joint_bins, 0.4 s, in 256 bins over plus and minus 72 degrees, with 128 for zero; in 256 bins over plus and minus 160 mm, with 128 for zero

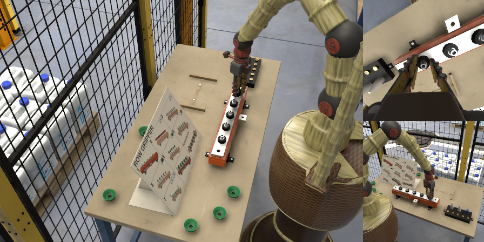R joints 18 12 41 99 0 28 166, 494 -154 933, 0 0 -100, 7 100 0, 32. Torso joints 303. Base. Camera -142 1054 2136, 44 -54 -72, -79 -61 -2

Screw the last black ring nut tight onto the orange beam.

128 128 128 128 128 128 128 84 128 128 128 128
